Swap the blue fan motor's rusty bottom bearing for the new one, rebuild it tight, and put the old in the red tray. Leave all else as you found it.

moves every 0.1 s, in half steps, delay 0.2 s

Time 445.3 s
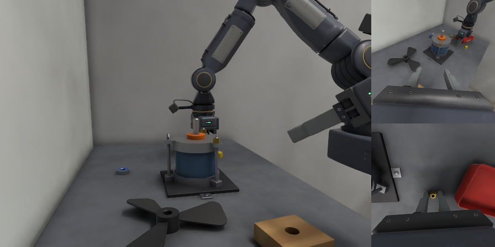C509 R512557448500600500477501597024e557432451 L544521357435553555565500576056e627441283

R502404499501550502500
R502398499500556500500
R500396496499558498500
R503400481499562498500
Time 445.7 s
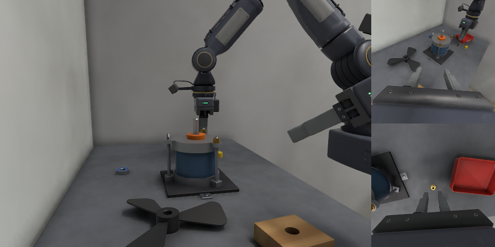C509 R512538448499600500507500600024e568422449 L544521357435553555565500576056e627441283

R504412461500568500500
R505436434500572500500
R507464413500572500500
R507486403500568500500
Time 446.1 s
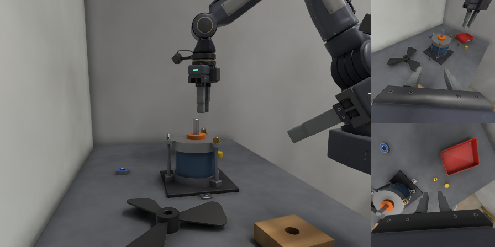C509 R512518442499600500554501584024e578416446 L544521357435553555565500576056e627441283

R509496397500564500500
R510498395500560500500e489504457
R508498396500558500500
R507500398500558500500
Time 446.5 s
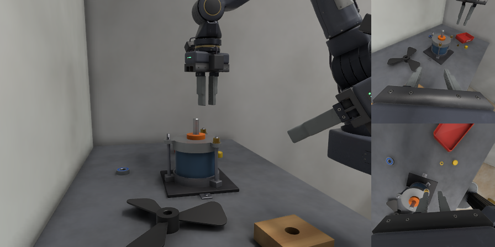C509 R513515421500600500588500548024e578415438 L544521357435553555565500576056e627441283

R509502402498558501500
R509512413498558501500
R507524433500554500500
R503532463500542500500
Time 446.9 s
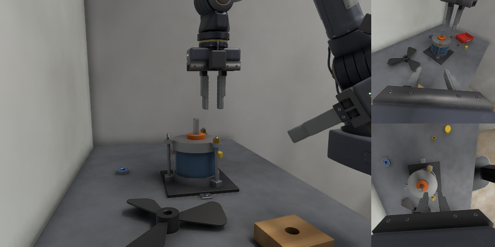C509 R515516398500600500600500506024e576417425 L544521357435553555565500576056e627441283

R501536488498528501500
R501532502498520501500
R502524504500514500500
R503514501500508500500
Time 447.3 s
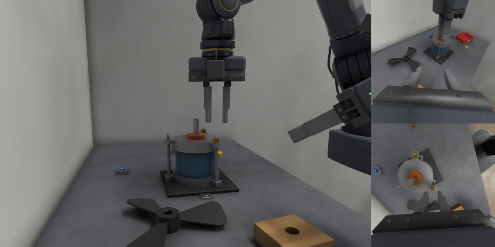C509 R515523391500600500598500478024e574419418 L544521357435553555565500576056e627441283

hold
hold
R501508502498504501500
R501516502498510501500
